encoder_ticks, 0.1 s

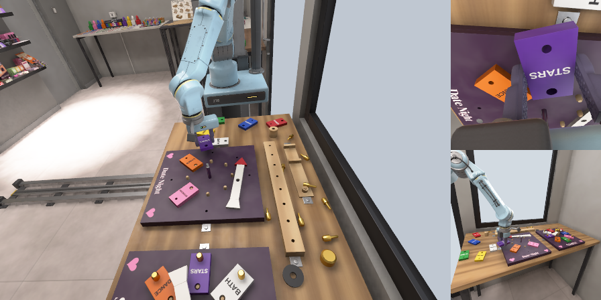R joints -9 49 -30 101 24 46 113, 576 -96 43, 0 0 -100, -25 97 0, 43. Torso joints 511. Base. Camera 1169 35 471, -78 -6 -62, 1 99 -10
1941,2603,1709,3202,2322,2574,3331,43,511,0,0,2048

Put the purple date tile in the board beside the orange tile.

1898,2647,1664,3137,2344,2635,3472,38,511,0,0,2048
